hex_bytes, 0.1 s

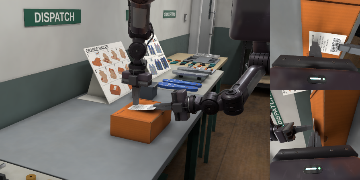R 100 373 1126, -89 23 40, 21 97 -9, 0. L 18 368 1162, 0 100 0, 91 0 -41, 0. Base. Camera 477, 1 27 96, 100 -4 0

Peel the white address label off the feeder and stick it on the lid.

800800800800800800FFF8037FE836800800800FF5800800800
